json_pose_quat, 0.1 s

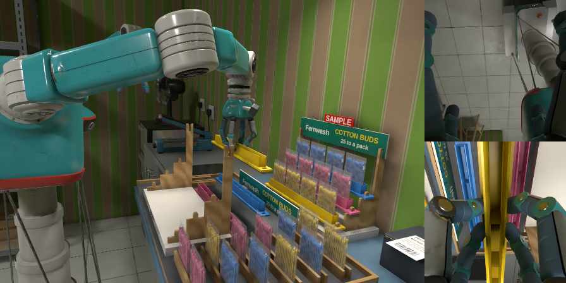R 505 -276 199, 0 -1 -100, -64 77 -1, 25, tips 0 -19 122, 20 0 122, 0 20 122, -19 0 122. L 333 269 321, 0 0 -100, 62 -78 0, 126, tips 0 73 123, 73 0 123, 0 -73 123, -73 0 123. Base. Camera 108 -936 372, 43 88 -21, 90 -43 3
{"right": {"position": [0.505, -0.276, 0.199], "rotation": [0.001, -0.339, 0.941, -0.004], "gripper": 0.025, "thumb": [0.000, -0.019, 0.122], "index": [0.020, 0.000, 0.122], "middle": [0.000, 0.020, 0.122], "ring": [-0.019, 0.000, 0.122]}, "left": {"position": [0.333, 0.269, 0.321], "rotation": [0.002, 0.944, 0.329, -0.001], "gripper": 0.126, "thumb": [0.000, 0.073, 0.123], "index": [0.073, 0.000, 0.123], "middle": [0.000, -0.073, 0.123], "ring": [-0.073, 0.000, 0.123]}, "base": [0.000, 0.000, 0.000]}

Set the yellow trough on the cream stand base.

{"right": {"position": [0.491, -0.275, 0.243], "rotation": [0.000, -0.339, 0.941, -0.004], "gripper": 0.011, "thumb": [0.000, -0.011, 0.118], "index": [0.007, 0.000, 0.116], "middle": [0.000, 0.006, 0.116], "ring": [-0.006, 0.000, 0.116]}, "left": {"position": [0.332, 0.269, 0.321]}}
